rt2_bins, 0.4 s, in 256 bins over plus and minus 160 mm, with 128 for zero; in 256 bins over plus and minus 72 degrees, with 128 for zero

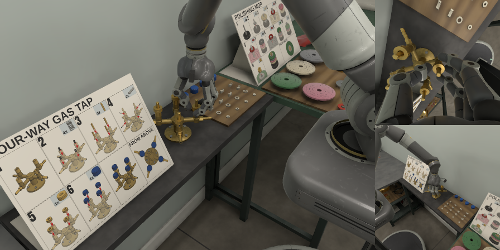R 547 -60 113, 0 0 -100, -91 -41 0, 29, tips 0 -25 176, 30 9 178, 0 27 178, -30 9 178. Base. Camera 8 666 727, 49 -62 -61, -79 -62 0

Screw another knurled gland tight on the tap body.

0 128 128 128 128 128 128 242 128 151 116 128 116 122 128 115 123 128 116 123 128 128 128
